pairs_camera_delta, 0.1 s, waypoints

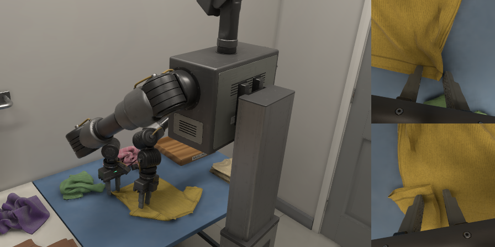R -172 332 1505, -13 93 33, 52 -22 82, 32. L -315 291 1583, -4 91 42, -72 26 -64, 34. Base. Camera 1755, 4 -91 -41

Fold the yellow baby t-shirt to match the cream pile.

R: position x=-2 y=+4 z=-2 rotation rx=+0.6 ry=+0.2 rz=-0.1 grip=-10 | L: position x=-1 y=+2 z=+1 | base forward=+0 left=+0 turn_left=+0.0
